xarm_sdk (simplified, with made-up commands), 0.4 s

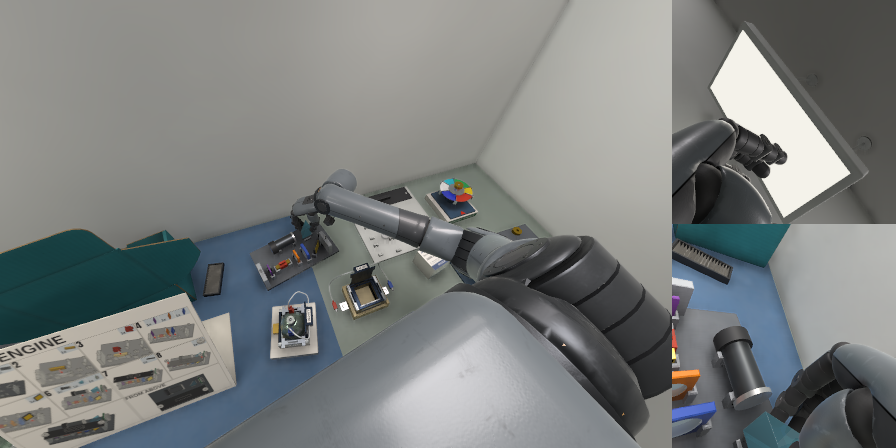R 563 -185 920, -2 2 -100, 72 70 0, 20, tips 17 28 123, 25 64 125, 6 65 124, -14 43 57. L 368 298 1714, 26 -60 76, -39 -78 -48, 96, tips 17 13 122, 29 -106 123, 6 -107 125, -18 -107 121. Base. Head -30 54. Camera 114 -36 1576, 51 -29 -81, -50 -87 0
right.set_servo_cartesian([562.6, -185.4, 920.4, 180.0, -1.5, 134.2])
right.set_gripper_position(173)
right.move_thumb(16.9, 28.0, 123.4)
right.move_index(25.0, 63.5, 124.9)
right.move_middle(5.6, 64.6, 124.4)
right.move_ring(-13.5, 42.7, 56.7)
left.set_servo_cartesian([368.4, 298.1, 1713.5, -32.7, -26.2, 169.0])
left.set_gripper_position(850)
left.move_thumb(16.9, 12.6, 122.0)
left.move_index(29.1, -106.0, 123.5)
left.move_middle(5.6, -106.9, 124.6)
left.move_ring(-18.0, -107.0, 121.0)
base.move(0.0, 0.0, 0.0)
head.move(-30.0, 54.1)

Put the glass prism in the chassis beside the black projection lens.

right.set_servo_cartesian([563.0, -185.8, 910.3, 179.9, -1.4, 134.2])
right.set_gripper_position(37)
right.move_thumb(18.0, 37.5, 121.1)
right.move_index(25.0, 58.4, 123.5)
right.move_middle(5.6, 59.6, 122.4)
right.move_ring(-13.5, 42.8, 56.7)
left.set_servo_cartesian([368.3, 298.0, 1713.5, -32.7, -26.1, 169.0])
